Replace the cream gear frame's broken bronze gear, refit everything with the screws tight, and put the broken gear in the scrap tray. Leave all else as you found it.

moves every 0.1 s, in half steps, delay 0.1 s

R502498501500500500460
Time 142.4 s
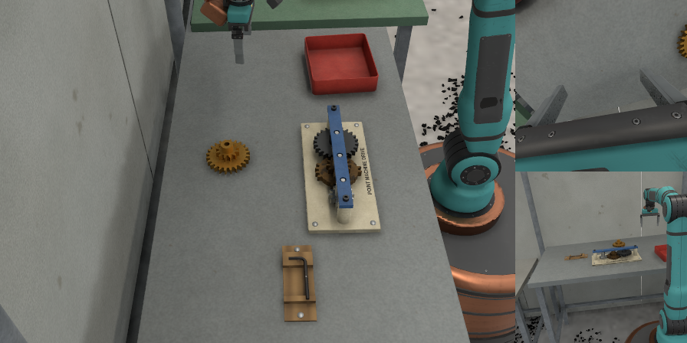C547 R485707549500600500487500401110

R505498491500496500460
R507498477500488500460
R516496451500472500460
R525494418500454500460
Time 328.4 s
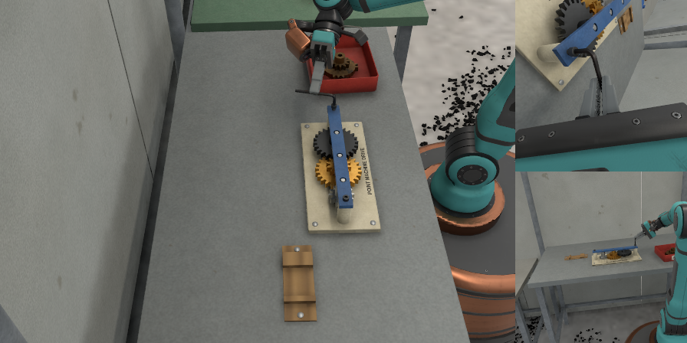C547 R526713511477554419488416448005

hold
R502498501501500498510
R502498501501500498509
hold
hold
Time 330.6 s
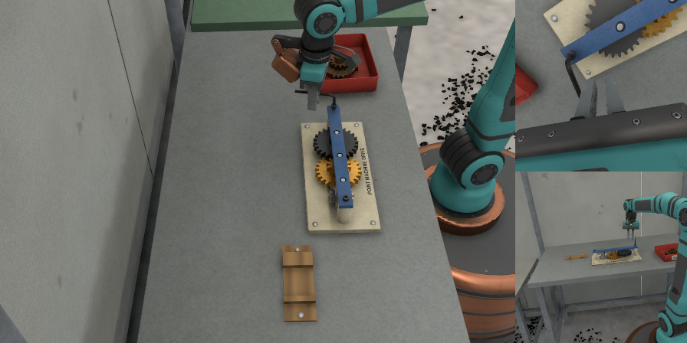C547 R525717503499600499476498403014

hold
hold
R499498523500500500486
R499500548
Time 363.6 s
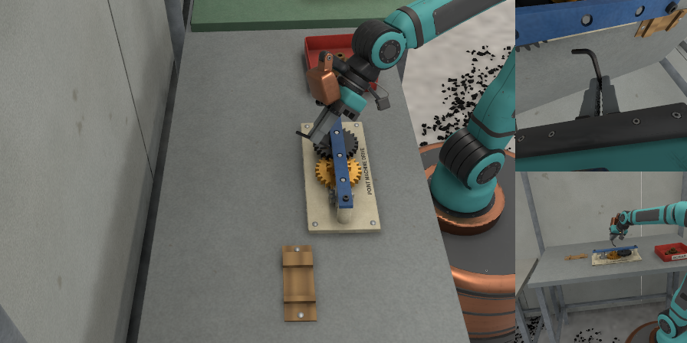C547 R522712464444573460540482410005

R486508350575442522500
R486508350575440520500
R488508351575438516500
R486510350573438513500
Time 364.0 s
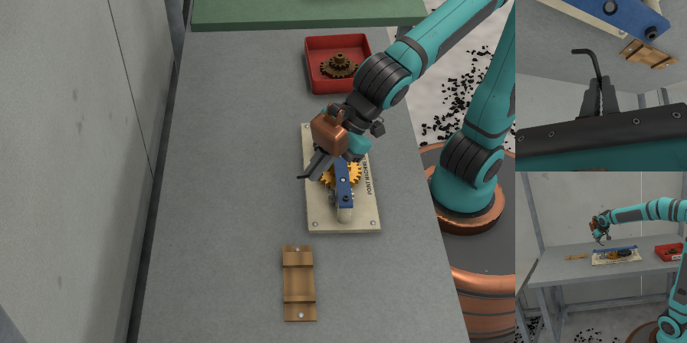C547 R519713440445579475567525430005

R487510353573438509500
R488510357572438505500
R490516370565442502500
R492530394552452500500
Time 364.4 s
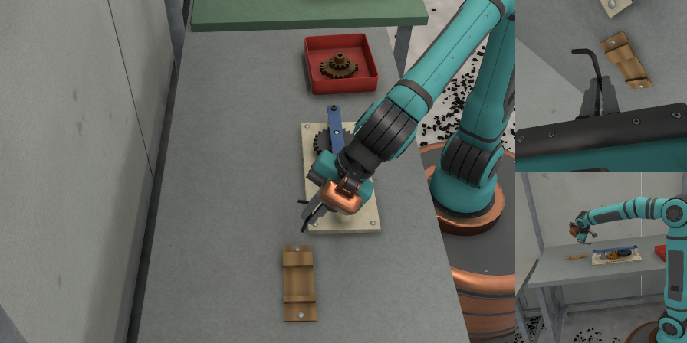C547 R517715415447584491583549473005

R495548425536466499500
R499564458521480499500
R500576481
R501578496
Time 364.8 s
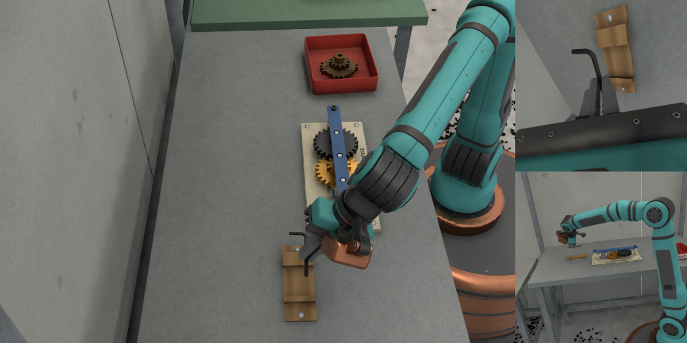C547 R515722403448585498585552499005

R502570501
R501554503
R503532503
R503516503
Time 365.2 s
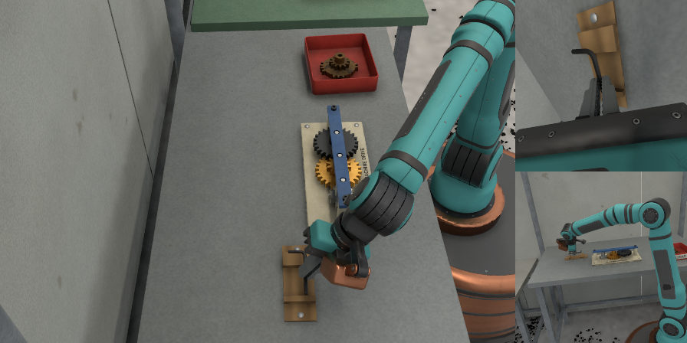C547 R515734403448586499586552501005

hold
hold
hold
R502498501
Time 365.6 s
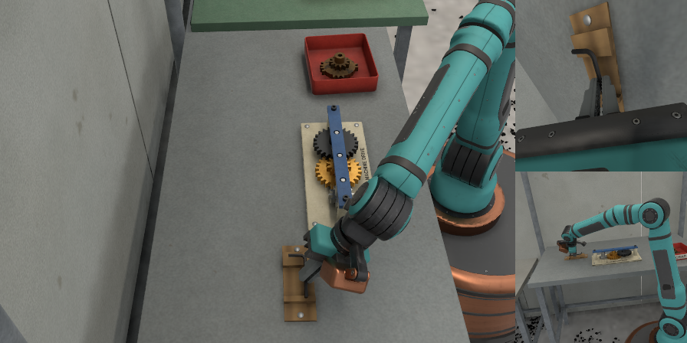C547 R516737403448586499586552500005

R502500501497498501500
R502504501495498503500
R501506503494496504500
R501508503494496504500
R502506501494496504500
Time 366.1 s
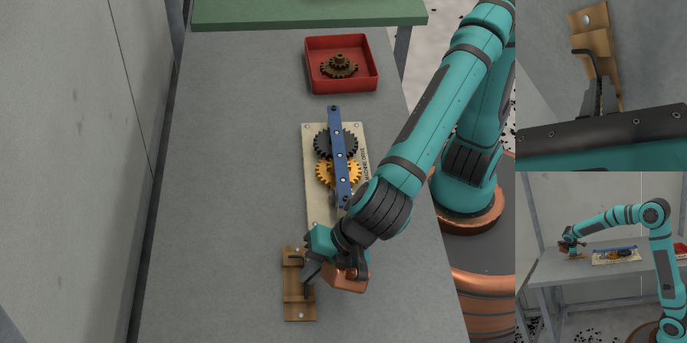C547 R515738403447585497585553500005

R502504501
R502504501
hold
hold
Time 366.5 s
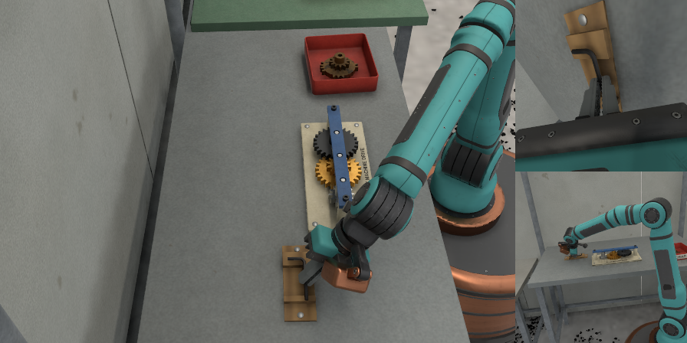C547 R515739403446584494584554501005

hold
R501500503500500500510
R501500503500500500508
hold
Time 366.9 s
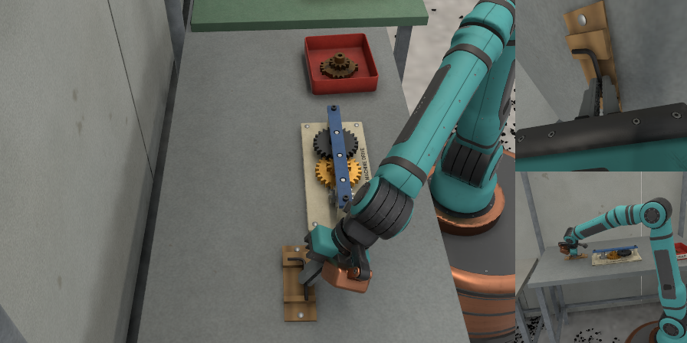C547 R515739403446584493584554500014

hold
R504500501
R506496502
R508490501
R514480502
R518462504
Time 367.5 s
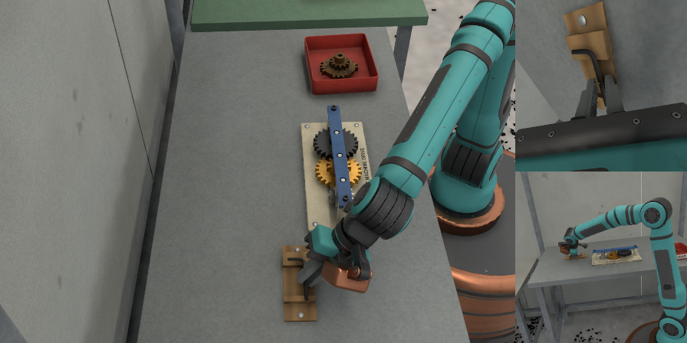C547 R516739403446584493584554500013

R522440505
R522422505
R524410504
R522416503
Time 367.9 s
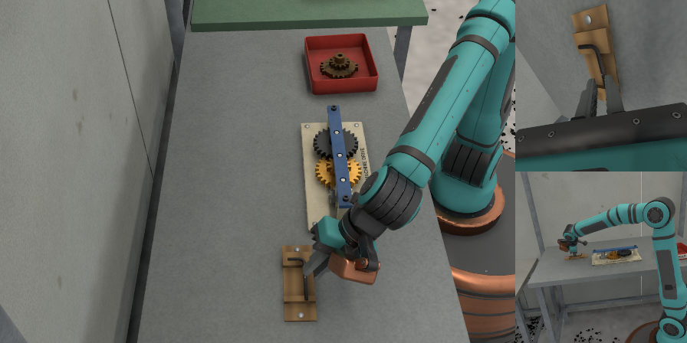C547 R519730403446584493584554500013

R518434502
R510456501
R506476502
hold
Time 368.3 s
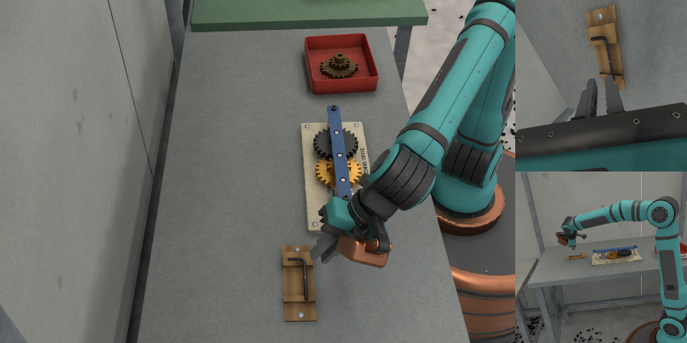C547 R521720403446584493584554500013

hold
hold
R501488503502500494540
R501480503502500486540
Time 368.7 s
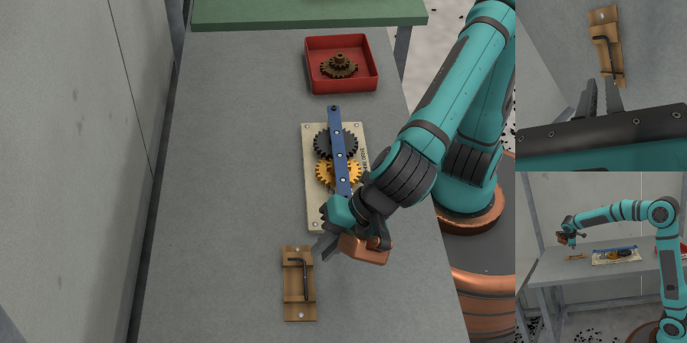C547 R521719403446584493584554500013

R501462503504498474540
R502446501504498461540
R502430501505498451540
R502420501506498443522
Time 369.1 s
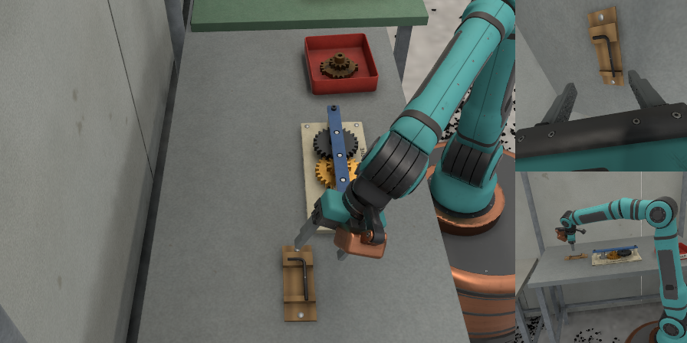C547 R521714404456590495590544502088

R502418501507498441500
R502422501507498446500
R504438501505498458500
R504454501504500470500
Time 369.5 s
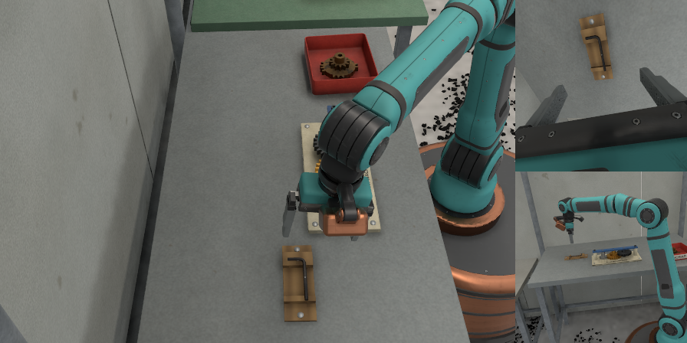C547 R521702403486599498599514504110

R503472503502500482500
hold
hold
hold
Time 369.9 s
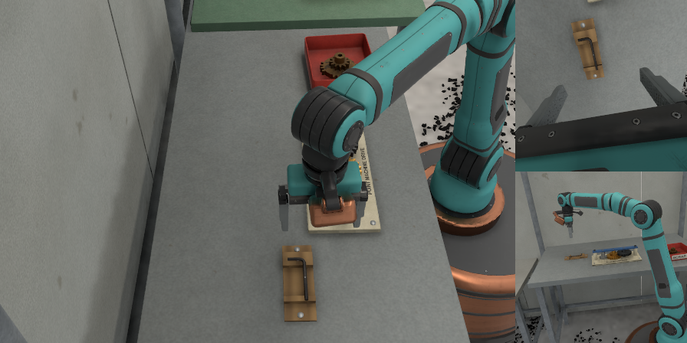C547 R521696403500600499600500504110

hold
hold
hold
hold
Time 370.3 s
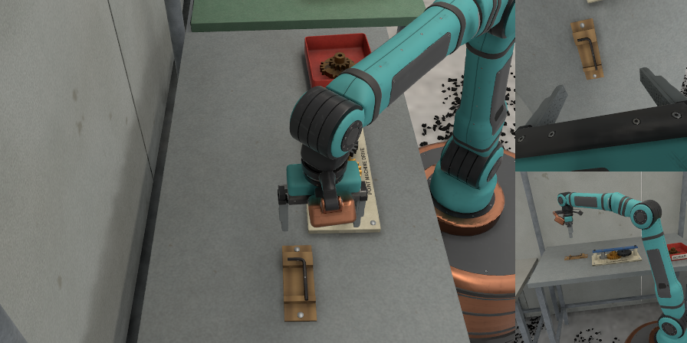C547 R521696403500600500600500504110

hold
hold
hold
hold
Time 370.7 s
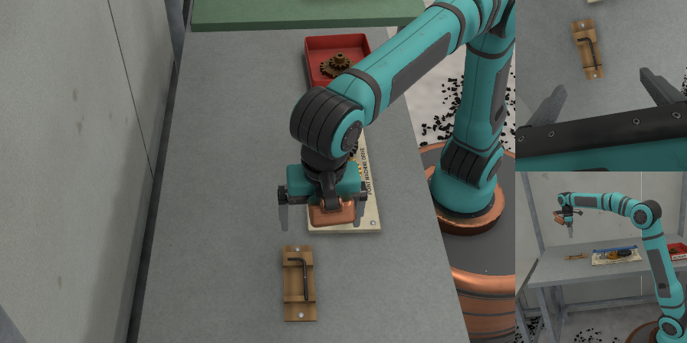C547 R521696403500600500600500504110

done
